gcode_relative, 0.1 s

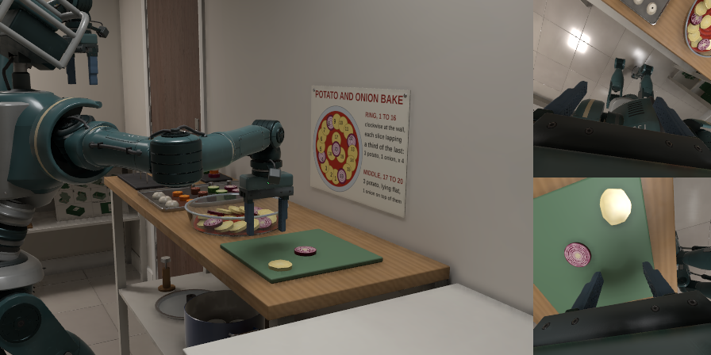R 353 -464 72, 0 0 -100, -94 35 0, 66. L 252 142 389, 0 0 -100, 0 -100 0, 110. Base. Camera -504 -1318 420, 70 69 -19, 70 -71 0

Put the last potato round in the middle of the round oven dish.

T1 G91 G1 X-9.2 Y-20.1 Z-1.9 A-0.3 B0.4 C-1.1 S66.2
